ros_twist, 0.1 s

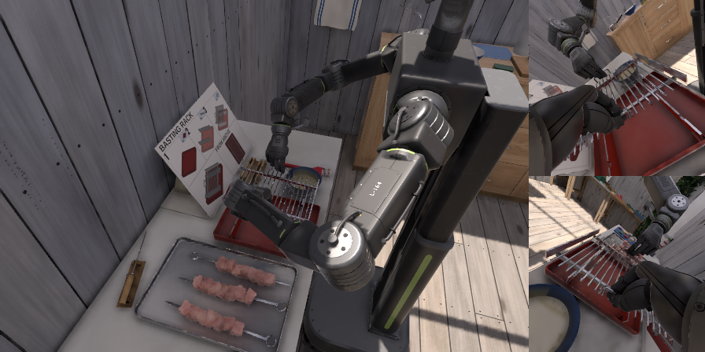R 395 37 127, -8 8 -99, -2 100 8, 0, tips 13 39 103, 20 41 105, 4 33 101, -9 36 47, -18 35 43. L 391 226 125, -7 -9 -99, -3 100 -9, 0, tips 13 -40 103, 20 -43 105, 4 -38 103, -8 -36 47, -18 -35 43. Base. Camera 207 840 858, 21 -70 -68, -95 -30 1

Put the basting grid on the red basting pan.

right_twist: {linear: {x: -0.007, y: 0.080, z: -0.074}, angular: {x: 0.00, y: 0.00, z: 0.00}}
right_gripper: {position: 0.000}
right_thumb: {thumb_x: 0.000, thumb_y: 0.000, thumb_z: 0.000}
right_index: {index_x: 0.000, index_y: 0.000, index_z: 0.000}
right_middle: {middle_x: 0.000, middle_y: 0.000, middle_z: 0.000}
right_ring: {ring_x: 0.000, ring_y: 0.000, ring_z: 0.000}
right_little: {little_x: 0.000, little_y: 0.000, little_z: 0.000}
left_twist: {linear: {x: -0.005, y: 0.082, z: -0.074}, angular: {x: 0.00, y: 0.00, z: 0.00}}
left_gripper: {position: 0.000}
left_thumb: {thumb_x: 0.000, thumb_y: 0.000, thumb_z: 0.000}
left_index: {index_x: 0.000, index_y: 0.000, index_z: 0.000}
left_middle: {middle_x: 0.000, middle_y: 0.000, middle_z: 0.000}
left_ring: {ring_x: 0.000, ring_y: 0.000, ring_z: 0.000}
left_little: {little_x: 0.000, little_y: 0.000, little_z: 0.000}
cmd_vel: {linear: {x: 0.000, y: 0.000}, angular: {z: 0.00}}
